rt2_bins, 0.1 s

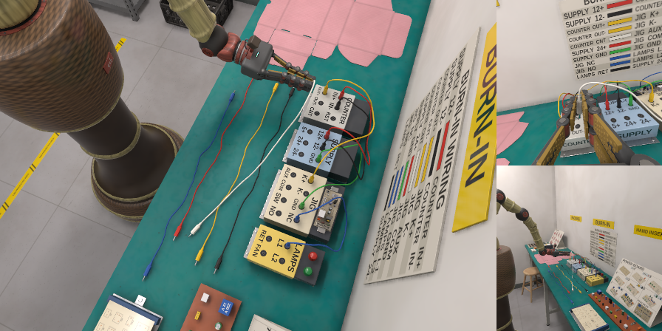R 776 -23 164, 94 -26 -20, -29 -94 -15, 10. Base. Camera 711 -588 895, -8 38 -92, 99 11 -5

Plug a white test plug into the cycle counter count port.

0 133 125 118 118 123 129 255 128 128 128
